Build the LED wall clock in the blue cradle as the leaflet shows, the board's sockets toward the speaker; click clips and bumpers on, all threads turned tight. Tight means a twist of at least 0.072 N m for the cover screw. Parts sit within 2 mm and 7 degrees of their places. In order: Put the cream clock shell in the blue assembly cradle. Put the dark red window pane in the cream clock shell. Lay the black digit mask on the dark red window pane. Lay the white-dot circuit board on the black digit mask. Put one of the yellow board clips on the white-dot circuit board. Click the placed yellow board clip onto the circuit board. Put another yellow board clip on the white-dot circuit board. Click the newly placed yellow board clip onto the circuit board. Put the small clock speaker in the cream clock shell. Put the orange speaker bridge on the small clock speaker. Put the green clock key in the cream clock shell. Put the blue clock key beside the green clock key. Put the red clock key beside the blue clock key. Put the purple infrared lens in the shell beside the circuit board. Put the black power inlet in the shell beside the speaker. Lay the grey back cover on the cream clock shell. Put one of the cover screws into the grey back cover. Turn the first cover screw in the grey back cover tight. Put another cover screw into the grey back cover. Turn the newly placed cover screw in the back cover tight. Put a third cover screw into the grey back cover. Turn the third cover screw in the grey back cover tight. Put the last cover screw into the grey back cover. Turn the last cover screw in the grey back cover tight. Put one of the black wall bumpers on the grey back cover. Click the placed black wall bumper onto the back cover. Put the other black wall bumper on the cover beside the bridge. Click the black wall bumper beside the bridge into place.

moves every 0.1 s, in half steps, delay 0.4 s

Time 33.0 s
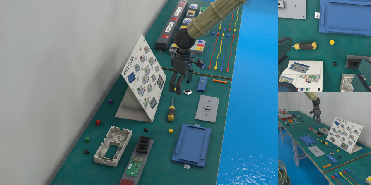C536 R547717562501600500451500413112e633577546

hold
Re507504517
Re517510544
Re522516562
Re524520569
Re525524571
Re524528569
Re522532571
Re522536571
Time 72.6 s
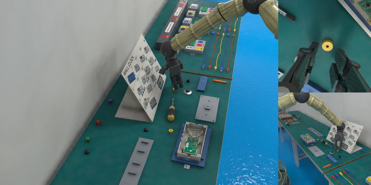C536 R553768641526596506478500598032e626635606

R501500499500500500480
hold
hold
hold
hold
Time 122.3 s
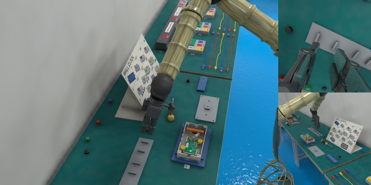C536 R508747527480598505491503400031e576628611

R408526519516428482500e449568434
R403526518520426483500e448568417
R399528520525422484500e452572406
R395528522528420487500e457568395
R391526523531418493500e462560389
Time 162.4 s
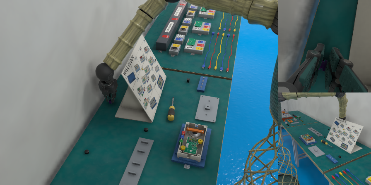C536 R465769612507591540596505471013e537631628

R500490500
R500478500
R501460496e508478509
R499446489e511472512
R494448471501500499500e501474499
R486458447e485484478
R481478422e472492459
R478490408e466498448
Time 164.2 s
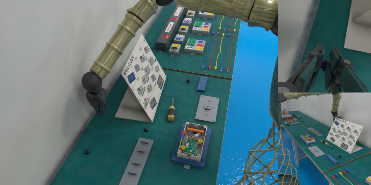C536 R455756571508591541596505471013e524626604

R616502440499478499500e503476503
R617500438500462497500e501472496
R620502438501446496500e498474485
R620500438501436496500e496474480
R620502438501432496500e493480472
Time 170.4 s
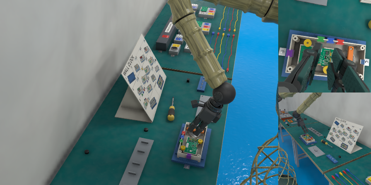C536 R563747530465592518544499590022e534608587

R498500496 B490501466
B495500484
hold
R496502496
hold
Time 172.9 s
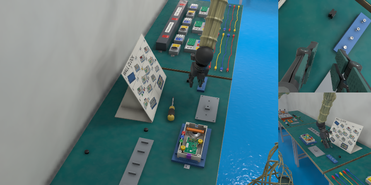C536 R575756632498592540600500504036e616604665

R495504554503516500500e512508508
R497500521501506501500
R499498504500502500500
hold
hold
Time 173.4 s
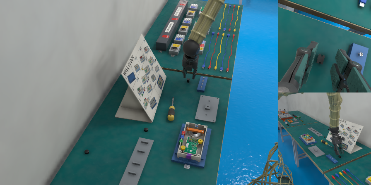C536 R573763662511591539596500473036e626610672

R498504496501500501488
R500510494
R501520493
R500526494
R498524496
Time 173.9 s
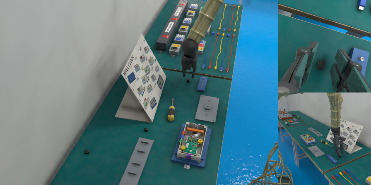C536 R572763663512592539596500471036e626611672

R499514499
R501506499
hold
hold
R500498500500500500476
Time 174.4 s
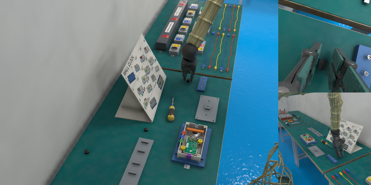C536 R572769662511591539596501471024e623614671

hold
hold
hold
hold
hold
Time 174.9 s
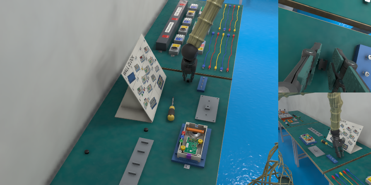C536 R572769662511591539596501471024e622614671

hold
hold
R501498499
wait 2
R501486493500502500500e506498502
R500468479500508500500e507486501
R498450448500522500500e501472496
R498440412500536500500e484472485
R497452383500548497500e459486474
R498474367500556497500e441504467
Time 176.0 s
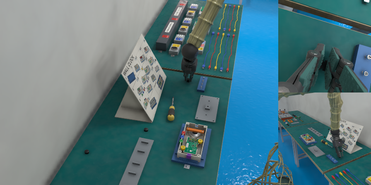C536 R572768662511591539596501471013e623614671

R498492361499560499500e437512463
R498500361497560500500e440520462
R498500358497560500500e444524466
R498500358499560499500e443526462
R496500357499560499500e447526463
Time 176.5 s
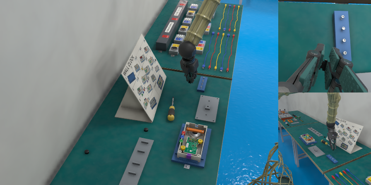C536 R572756638524591533579501439013e616609666

R496502357497560500500e454526467
R496500357497560500500e457524467
R498500358497560500500e458522466
R498500364497558500500e463524467
R496500373497554500500e464522465
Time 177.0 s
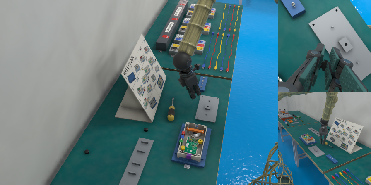C536 R572756600538591516535502406013e600615656

R497502404497542500500
R498500439497526500500
R500500470497514500500
hold
hold
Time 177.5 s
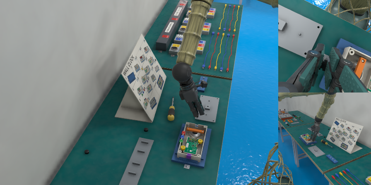C536 R571756567541591496488501401013e588621645

hold
R500506497500498500500
R500512497501496501500
R500512497
R500508497
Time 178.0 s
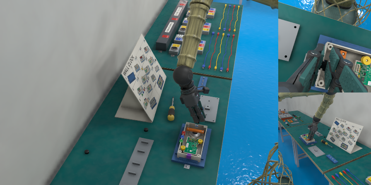C536 R571756556539591488471500404013e586622643

R500506500
R500506500e503510505
R500506500e503510505
hold
hold
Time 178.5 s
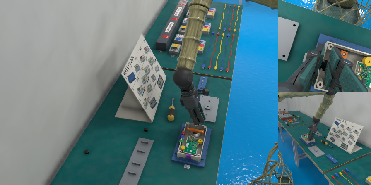C536 R571759556539591489472501404013e585623641

hold
R500502497
R500506500
R500512500
R501514499
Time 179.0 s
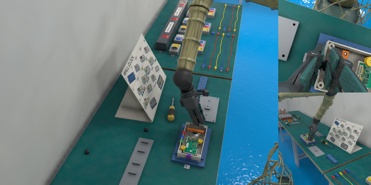C536 R571760556539592489472500404013e585624642

R501512499
R500508500500500500510
R500504500500500500509
hold
hold
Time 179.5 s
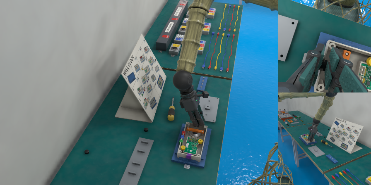C536 R571762556539591489472500404013e584625641

hold
hold
hold
hold
hold
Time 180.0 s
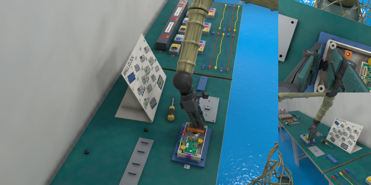C536 R571763556539592489472500404022e584626641

R500488497
R501478501
R508478515
R517484532500500503534e529484531
R529492561e548486551
R545498588500500503500e566486564
R554500605502500504500e579480571
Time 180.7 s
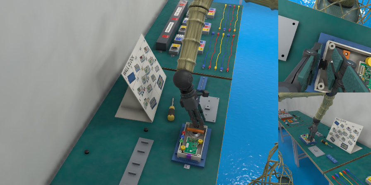C536 R571760556539592489472500404022e584624641

R556500609503500505500e589480574
R554508605503500505500e587490564
R548514594502500504500e580494555
R535514569e559498539
R521510546501500501500e537500522
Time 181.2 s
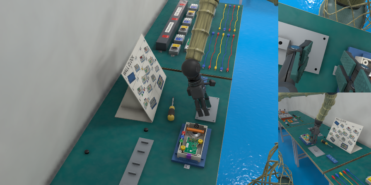C536 R581759578535593489472500404056e599619656

R511508521
hold
hold
hold
hold
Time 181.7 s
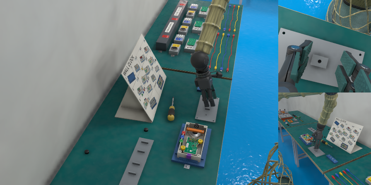C536 R591762597532594490472499404056e618618669

hold
R499500499
R497500497
hold
hold
hold
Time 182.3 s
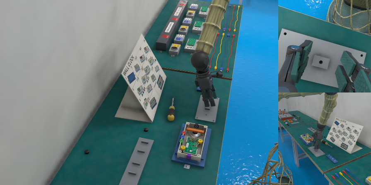C536 R591762597532594490472500404056e619618669

R501504501500500500492
R501512501
R501524501501500499500
R501532501
R500526500
R500516500
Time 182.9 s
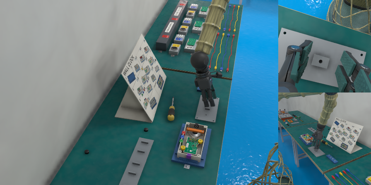C536 R591762597532594490472500404055e618618669

hold
R501502499
R499500499500500500472
Re504506504
hold
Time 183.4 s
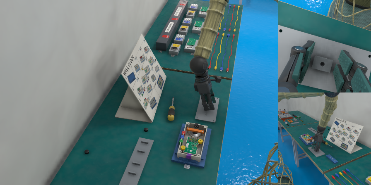C536 R591768598533594491472500404048e615622667

hold
hold
hold
R498486493
R492470482
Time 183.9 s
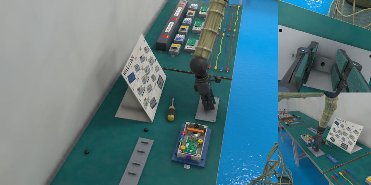C536 R591769598533594491472500404035e615623668

R475448456
R458436427e460468470
R443446401e433484449
R437468387e417494437
R434488385e408508423
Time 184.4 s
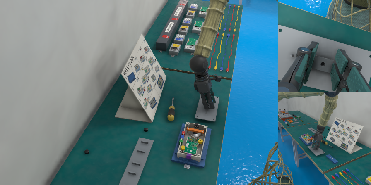C536 R590765595533594490472500404035e615621667

R432496383499502501500e413514423
R432500383e419520420
R432500383e423516415
R435500386e428520412
R440500396e440520420
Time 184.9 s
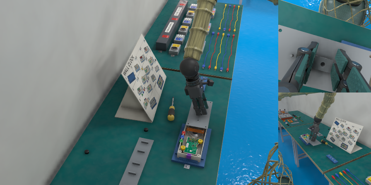C536 R574755567534594491472501404035e596617652

R456500423e460516443
R472500453
R486500480
hold
R500500500
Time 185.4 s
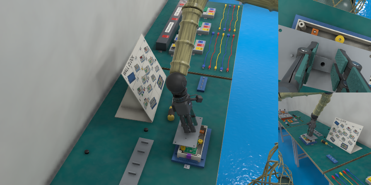C536 R558755540533594491471501404035e575622629

hold
hold
hold
R500500503
R502500504
hold
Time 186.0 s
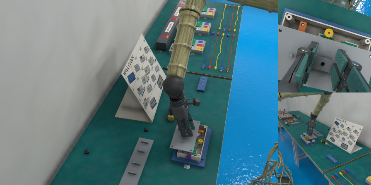C536 R555755533533594491471500404035e572623623

hold
hold
R517502493
R535504488500502500500
R540510485e499504499
R535514488
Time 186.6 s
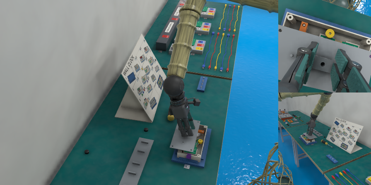C536 R555755534533594491471500404035e572623624

R521514495
R507510498
R501508499
R501506499
R500504500
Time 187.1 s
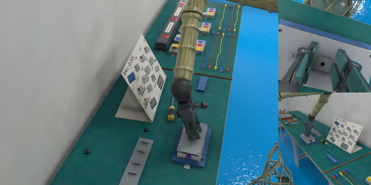C536 R563758531533594490470500404035e572623623

hold
hold
R500500500500500500511
hold
hold
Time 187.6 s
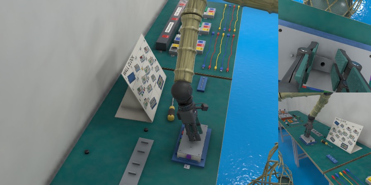C536 R563760531533594491470501404035e571625622

hold
R501500499
hold
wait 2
Re505514510
Re516538530
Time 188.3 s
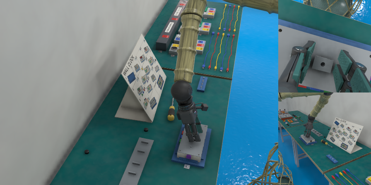C536 R563760531533594490470501405046e571625622

hold
hold
hold
hold
hold
hold
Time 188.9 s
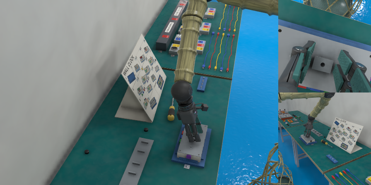C536 R563760531533594490470501405046e573630626

hold
R500500500
hold
hold
hold
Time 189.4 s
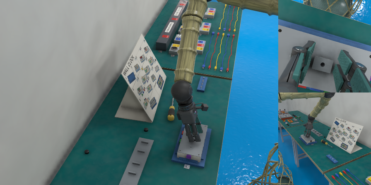C536 R563760531533594490470501404046e573630626

R501488501
R502478504501498501484
R504480522500490503500
R511488548502478504500e519480527
R519494581502462507500e529476539
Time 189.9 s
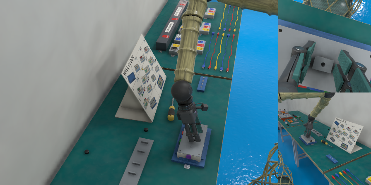C536 R563760531533594490470501404046e573630626

R526500609502450510500e541470553
R528500622502444513500e552468562
R529498627501442514500e561462567
R529500627499440513500e569462573
R529500627498440511500e578470572
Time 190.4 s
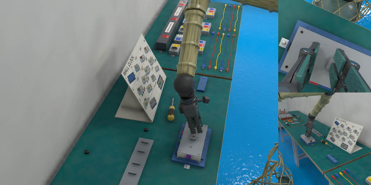C536 R566756542531595496487501401030e577624632

R529500627496440510500e588470576
R529498627495442512500e598470574
R529498627495442512500e608472575
R529500627494440510500e616476571
R530502626493440507500e618480563
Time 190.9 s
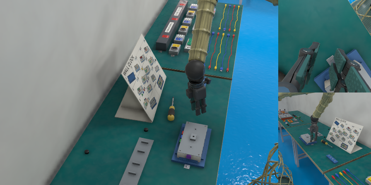C536 R573756576517598508540500408030e595615651

R531508624492442506500e614484553
R528522619490444505500e599494542
R525534610492448503500e573502530
R520530582495462503500
R511516550497476503500
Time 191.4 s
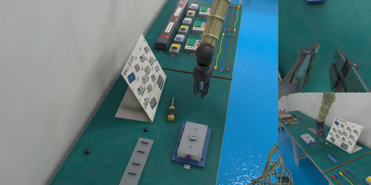C536 R581756611503600506583501444030e626608671

R504504522500488500500
hold
hold
hold
hold
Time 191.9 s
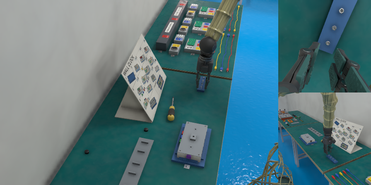C536 R587763636498600498598501480030e645607679

R500500497
R500502497500500500488
R500506497
R501514499
R501520499
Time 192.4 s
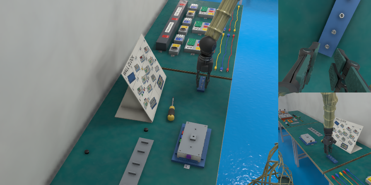C536 R587763637499600498598501482030e644607679

R499522499500498500500
R499516499e494514500
R499508499
R501502499
hold
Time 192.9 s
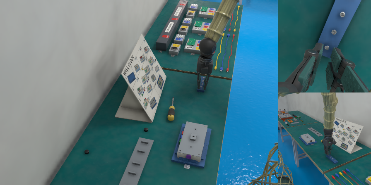C536 R587766636499600498598501482018e642609678

hold
R501500499500500500482
hold
hold
R499498499
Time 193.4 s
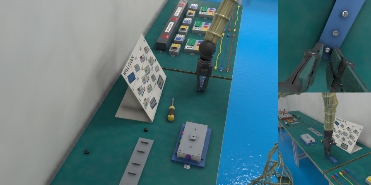C536 R587768636499600498599501483018e641611678

hold
hold
hold
hold
hold
